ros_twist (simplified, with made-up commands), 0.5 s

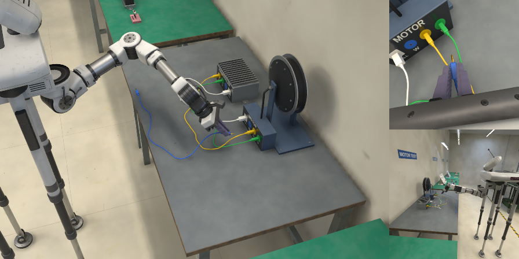R 813 -314 87, 56 -32 -77, -49 -87 1, 11. Base. Camera 249 -1373 1222, 27 67 -69, 92 -38 -1

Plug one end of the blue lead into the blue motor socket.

twist: {linear: {x: 0.142, y: 0.077, z: -0.049}, angular: {x: 0.00, y: 0.01, z: 0.69}}
gripper: {position: 0.000}
cmd_vel: {linear: {x: 0.000, y: 0.000}, angular: {z: 0.000}}
